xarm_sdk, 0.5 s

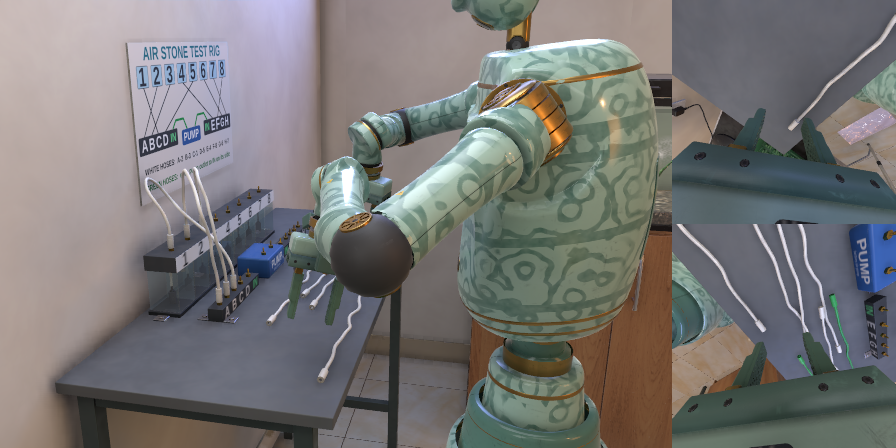R 376 -155 913, 14 -15 -98, 95 -27 17, 52. L 374 248 887, 19 19 -96, -91 -34 -25, 51. Base. Camera 125 1140 1304, 22 -94 -28, -97 -23 0
right.set_servo_cartesian([376.0, -155.3, 913.4, 170.1, 5.9, 73.2])
right.set_gripper_position(399)
left.set_servo_cartesian([373.9, 247.6, 887.0, -165.6, 6.0, -67.7])
left.set_gripper_position(394)
base.move(0.0, 0.0, 0.0)

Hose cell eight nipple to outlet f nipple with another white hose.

right.set_servo_cartesian([344.8, -155.4, 879.5, 176.2, 22.5, 83.5])
right.set_gripper_position(422)
left.set_servo_cartesian([345.6, 290.8, 878.1, -173.4, 22.8, -81.3])
left.set_gripper_position(418)
